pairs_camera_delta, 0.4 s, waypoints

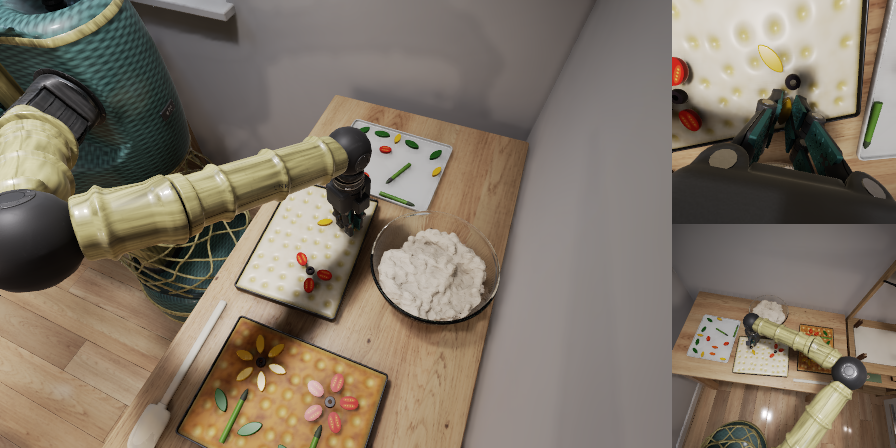R 31 -5 898, 4 56 83, 76 -55 33, 15. Camera 802, -4 -56 -83

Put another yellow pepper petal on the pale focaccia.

position x=+0 y=+9 z=+13 rotation rx=+0.0 ry=+0.1 rz=+0.0 grip=-2
